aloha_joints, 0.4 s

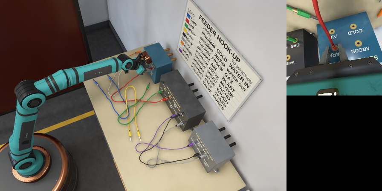R joints 4 22 83 -15 27 19, 1030 -95 124, 73 -17 -66, 22 97 0, 26. Camera 374 -826 1352, 34 40 -85, 79 -62 3
[0.071, 0.380, 1.453, -0.257, 0.472, 0.333, 0.23]

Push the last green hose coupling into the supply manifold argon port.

[0.137, 0.290, 1.517, 0.088, 0.490, -0.114, 0.26]
